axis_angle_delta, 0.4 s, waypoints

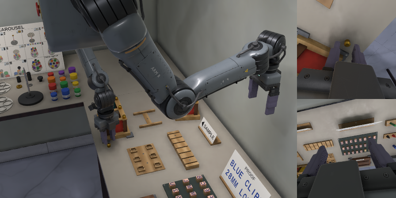R 546 -98 368, 0 0 -100, 0 -100 0, 94. L 86 290 36, 0 0 -100, -93 -36 0, 30. Base. Camera -82 -958 1035, 23 81 -54, 96 -29 -3

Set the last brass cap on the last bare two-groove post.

right position: 0.0 0.0 0.0
left position: -0.2 -0.1 -2.5; rotation: 0.01 0.04 -1.00 0.8
base: 0.0 0.0 0.0
